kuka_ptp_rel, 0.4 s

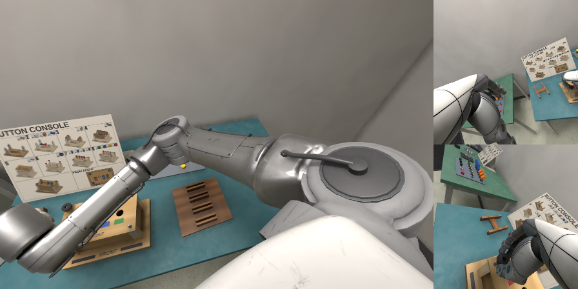R joints 70 6 -85 98 30 -82 90, 523 225 960, 0 0 -100, 93 36 0, 19, tips 15 30 134, 26 65 135, 6 66 135, -11 47 60. L joints -13 88 69 124 102 -105 31, 367 531 1380, 0 0 -100, -100 0 0, 104, tips 9 10 133, 25 -112 135, 7 -113 135, -11 -113 131. Torso joints 818. Base. Head -38 47. Camera 117 -45 1516, 53 -42 -73, -62 -79 0

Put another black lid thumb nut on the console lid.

R: PTP_REL {A1 -0.74, A2 -0.44, A3 -0.65, A4 -1.00, A5 -0.83, A6 0.73, A7 0.05}
R: GRIP(3.2)
